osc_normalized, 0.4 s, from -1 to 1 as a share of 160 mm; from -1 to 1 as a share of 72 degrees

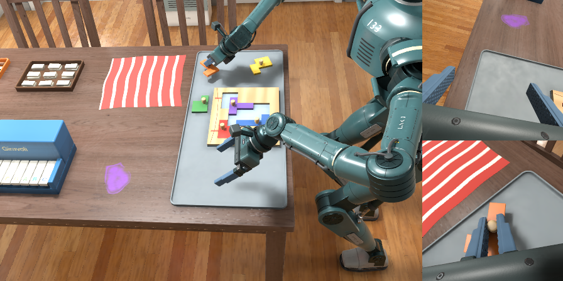R 609 -232 65, 61 -32 -73, -47 -88 -1, 14. L 515 325 149, 75 4 -66, 3 -100 -2, 110. Base. Camera 393 1077 1073, 12 -67 -74, -99 -9 -8

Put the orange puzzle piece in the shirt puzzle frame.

[-0.100, 0.230, 0.039, 0.000, -0.013, 0.414, 1.00, 0.000, 0.000, 0.000, 0.000, 0.000, 0.000, -0.99, 0.000, 0.000, 0.000]
